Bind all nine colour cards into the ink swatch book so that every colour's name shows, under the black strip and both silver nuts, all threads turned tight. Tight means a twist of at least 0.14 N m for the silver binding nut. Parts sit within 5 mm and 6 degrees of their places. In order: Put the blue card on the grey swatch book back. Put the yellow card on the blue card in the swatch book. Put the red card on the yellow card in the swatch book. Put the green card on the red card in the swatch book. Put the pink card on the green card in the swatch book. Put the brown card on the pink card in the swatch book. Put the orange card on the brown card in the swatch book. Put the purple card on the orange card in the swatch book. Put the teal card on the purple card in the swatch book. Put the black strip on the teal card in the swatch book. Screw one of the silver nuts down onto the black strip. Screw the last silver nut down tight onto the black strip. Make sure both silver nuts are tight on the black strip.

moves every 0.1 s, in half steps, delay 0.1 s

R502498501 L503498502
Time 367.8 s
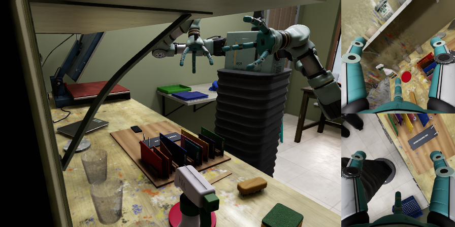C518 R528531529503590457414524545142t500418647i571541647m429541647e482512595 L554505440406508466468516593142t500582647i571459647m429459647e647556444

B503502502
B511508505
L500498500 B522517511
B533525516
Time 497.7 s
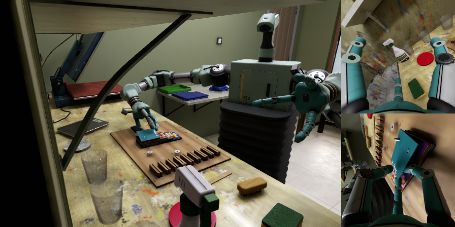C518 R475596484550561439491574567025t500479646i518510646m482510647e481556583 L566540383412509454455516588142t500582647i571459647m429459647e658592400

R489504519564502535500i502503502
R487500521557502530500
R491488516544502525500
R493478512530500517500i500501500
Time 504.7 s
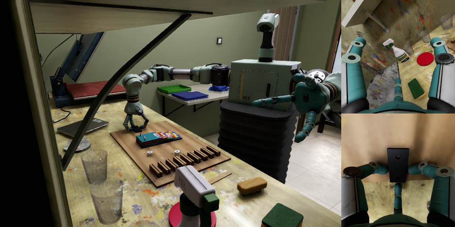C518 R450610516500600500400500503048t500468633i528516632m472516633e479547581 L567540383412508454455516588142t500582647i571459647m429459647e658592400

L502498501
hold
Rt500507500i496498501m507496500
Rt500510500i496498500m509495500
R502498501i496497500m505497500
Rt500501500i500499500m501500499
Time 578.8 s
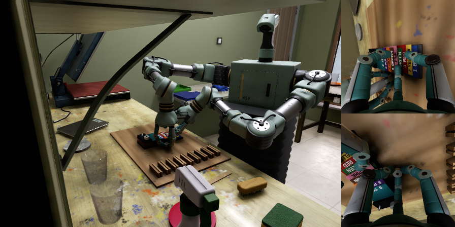C518 R493604464500600500459500409016t500483646i514507646m486508646e475531531 L496600489429570503547545576036t500525646i523487646m478487647e577579433

R488438506500508500500t500507497i492496496 Lm488503502
R457438518500522500500
R425444532502538501500m510494495 Lt500511503
R395458545502554501500
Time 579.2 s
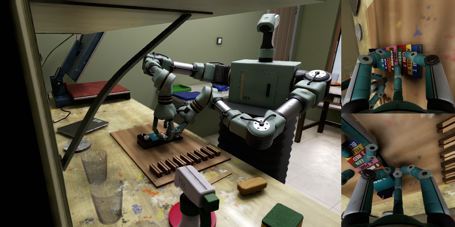C518 R491596465500600499456500410016t500483646i513507645m486508646e475527533 L496600489429570503547545576036t500525647i523487646m477486647e577579433

R382472550500560500500i491496496m510493495
R386480548500560500500
R396486543500554500500t500508497 Lt500512503
R421488534502542501500m511493494
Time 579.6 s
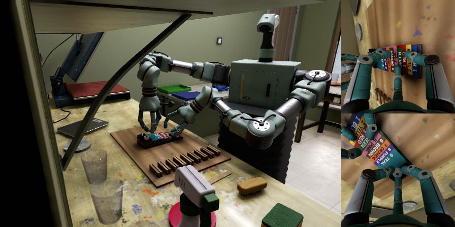C518 R473590472500600500431500428016t500483646i513507646m486508646e474526542 L496600489429570503547545576036t500525646i523487646m477486647e577579433

R442492525502530501500
R467494515502518501500t500508496
R481496509500510500500i490495495m512492493 L501516498
Rt500509496
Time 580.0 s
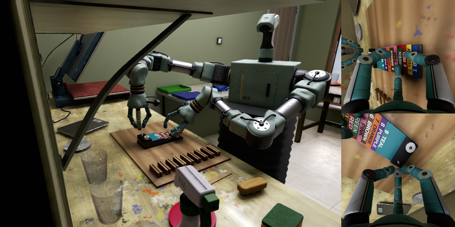C518 R462589476500600500418500443016t500483646i513507646m486508646e474526545 L496600489429570503547545576036t500525646i523487646m477487647e577579433

hold
Lm488503502
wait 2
R512504494 Lt500512502
R521508488
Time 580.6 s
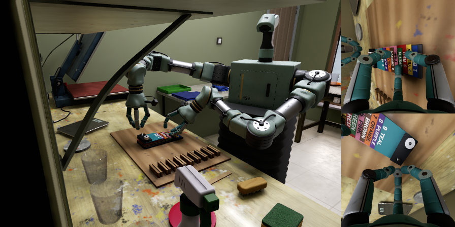C518 R461589477500600500417500444016t500484646i513507646m486508646e474526546 L496600489429570503547545576036t500525646i523487646m477487647e577579433

R526516485
R525518486 Lt500511503
R517516490
R511510495
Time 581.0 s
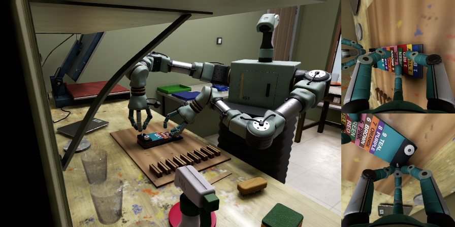C518 R464591475500600500417500444016t500484646i513507646m486508646e474527544 L496600489429570502547545576036t500526646i523487646m477488646e577579433

hold
R503500500 Lt500510503
Lt500510504m487501503
hold
Lt500510504
hold
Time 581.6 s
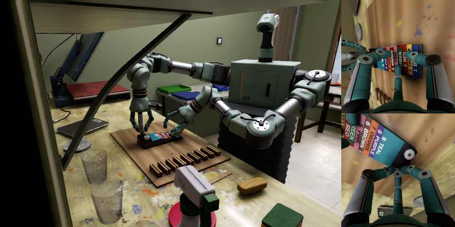C518 R465593474500600500417500444016t500484646i513507646m486508646e474528544 L496600489429570503547545576036t500526646i523487646m477487647e577579433

R500500500 Lt500510503
R502502501500502500500
R502504501
R502506501
R503508500
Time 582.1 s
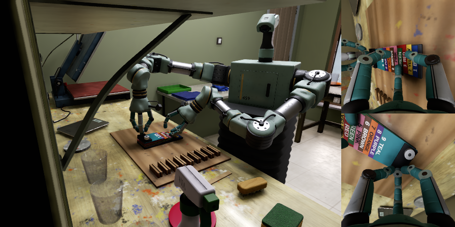C518 R465593474500600500417500445016t500484646i513507646m486508646e474528544 L496600489429570503547545576036t500525646i523487646m477487647e577579433

R503512500
R503510500
Lm487501502
hold
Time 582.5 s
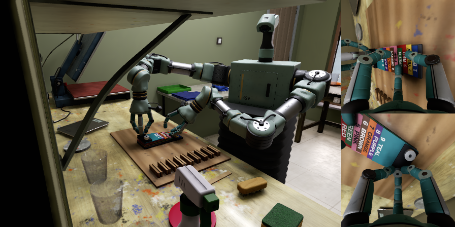C518 R465595474500600500416500445016t500484646i513508646m486508646e474529544 L496600489429570503547545576036t500525646i523487646m477487647e577579433

hold
R503500500500514500500t500509495m513491492
R503500500502536501500i489495495
R503500500502576501500
R503500500500614500500
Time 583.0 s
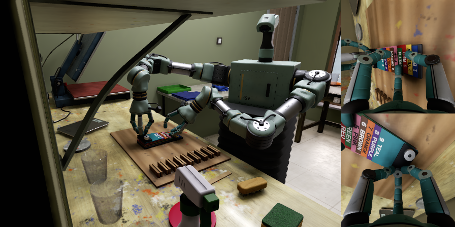C518 R465595474500600500413500450016t500484645i513508646m486508646e474529544 L496600489429570503547545576036t500525646i523487646m477487646e577579433

R502500501500640500500
R502500501499652502500
R502500501500656500500
R503498500500658500500 Lt500511502
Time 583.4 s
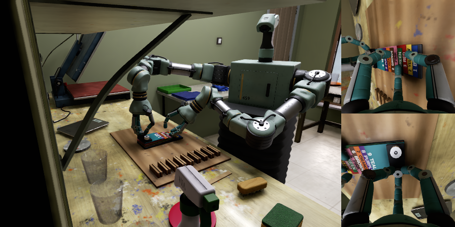C518 R465596474500600500401500515015t500484645i513508646m486509646e473531544 L496600489429570503547545576036t500525646i523487646m477487646e577579433

R503500500500658500500
R503500500500658500500
R503500500500656500500 Lt500510503m487501503
R503498500500656500500
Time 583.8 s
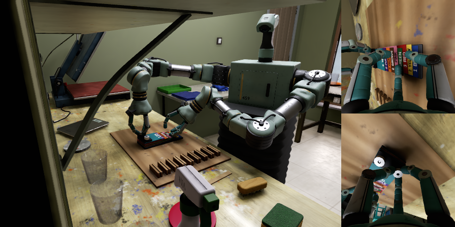C518 R465596474500600500447500585016t500484645i513508646m486509646e473534544 L496600489429570502547545576036t500526646i523487646m477487646e577579433

R503500500500658500500
R504500498500658500500
R504500498500658500500t500508497i487495494m512489493
R504498498500658500500
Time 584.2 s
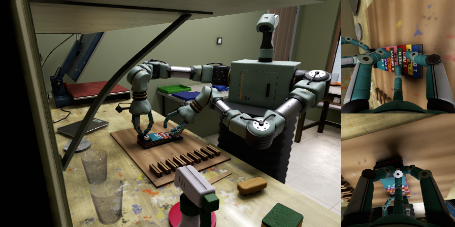C518 R465596474500600500529500596016t500484645i514508646m487509646e473537544 L496600489429570502547545576036t500526646i523487646m477487646e577579433

R503500500500658500500
R501500498500658500500
R501500498500658500500 Lt500510504
R501500498500658500500 Lm487500504
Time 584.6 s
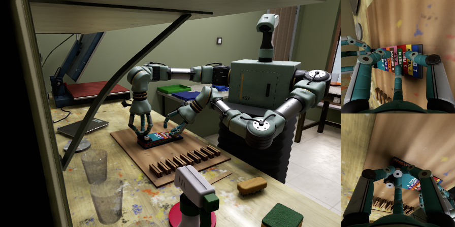C518 R465596474501600500591500541016t500484646i514508646m487508646e472541544 L496600489429570502547545576036t500526646i523487646m477487646e577579433

R501500498500658500500
R500500500500656500500 Lt500510503
R500500500500656500500
R500500500500658500500
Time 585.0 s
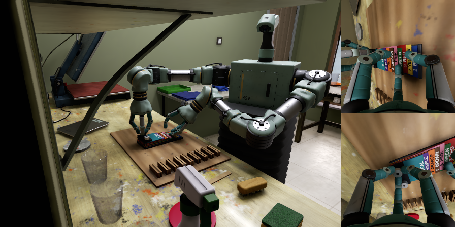C518 R465596474501600500590499457016t500483646i513508646m486508646e472545544 L496600489429570502547545576036t500525646i523487646m477487647e577579433

R500500500500658500500
R500500500500658500500
R500500500500658500500
R500500500500650500500
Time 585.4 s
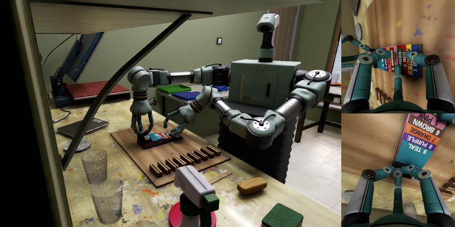C518 R465596474500600499527499404016t500484646i513508646m486508646e472549543 L496600489429570502547545576036t500525646i523487646m477487647e577579433

R500500500500610500500 Lm486500502
R500500500500564500500
hold
L501518498
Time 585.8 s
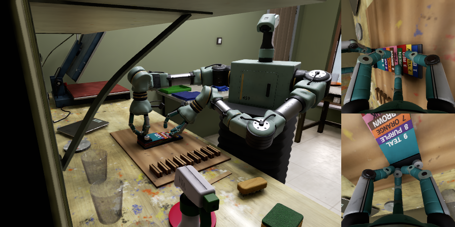C518 R465596474500600499461499408016t500484646i513508646m486508646e473553542 L496600489429570502547545576036t500525646i523487646m477487647e577579433

hold
Lt500511502
R500498503500498500500t500505498i494497497m506495497
R500496503502496501500t500499500i499500500m501500500
R499496502503490500500t500498500i501501500m499501500
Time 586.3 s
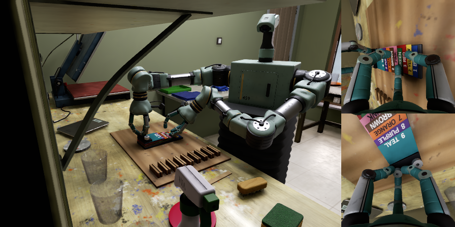C518 R465596474500600499458499409016t500484646i513508646m486508646e473553542 L496600489429570502547545576036t500525646i523487646m477487646e577579433

R500496500500482500500t500497500i502501500m498501500
R500496500500454500500t500496500i503502500m496501500
R502496501500412500500m497501500
R503498500500374500500t500499500
